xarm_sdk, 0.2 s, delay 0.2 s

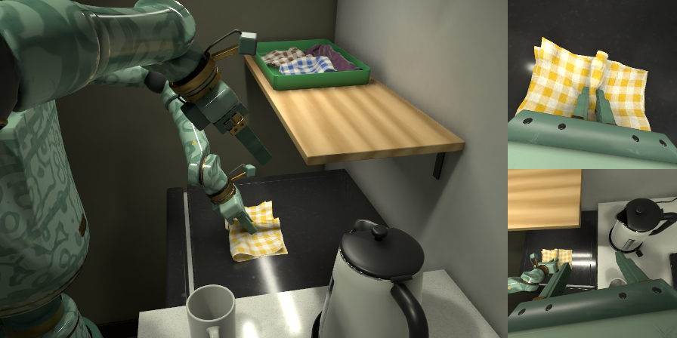R 464 -188 398, 56 10 -82, 17 -99 0, 82. L 519 105 17, 51 -1 -86, -3 -100 0, 14. Base. Camera 348 -768 679, 18 86 -48, 98 -21 -1
right.set_servo_cartesian([463.8, -188.4, 397.7, -179.8, -34.5, 9.6])
right.set_gripper_position(630)
left.set_servo_cartesian([519.5, 105.2, 16.8, -179.9, -30.8, -1.6])
left.set_gripper_position(107)
base.move(0.0, 0.0, 0.0)

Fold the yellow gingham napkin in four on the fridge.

right.set_servo_cartesian([464.2, -188.4, 397.6, -179.8, -34.4, 9.6])
left.set_servo_cartesian([519.8, 105.2, 15.4, -179.9, -30.7, -1.6])
left.set_gripper_position(68)
base.move(0.2, 0.0, 0.0)
